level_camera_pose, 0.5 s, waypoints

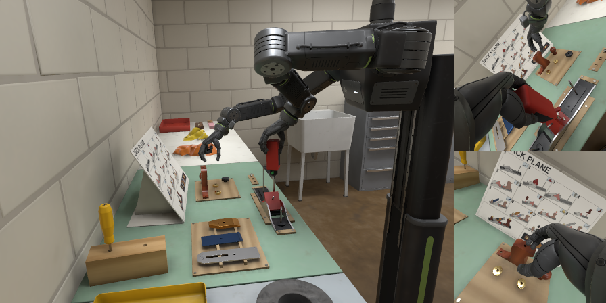R -78 359 1184, 5 96 -26, -99 2 -13, 40, tips 12 13 104, 20 65 105, 6 66 105, -8 34 55, -18 33 50. L 153 287 1036, 1 100 3, 98 0 -19, 35, tips 2 -15 103, 18 -61 105, 5 -64 106, -11 -63 103, -24 -58 92. Base. Camera 1357, -1 27 96, 100 3 0
R481590546505596474401502487040t500500500i500500500m500500500r500500500l500500500 L538572509501600503598500481035t500500500i500500500m500500500r500500500l500500500 B500500500

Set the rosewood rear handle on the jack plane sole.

R473591545503597476401500489040 L532558496502600502592499461020t514457481i499522492m499515495r500508498
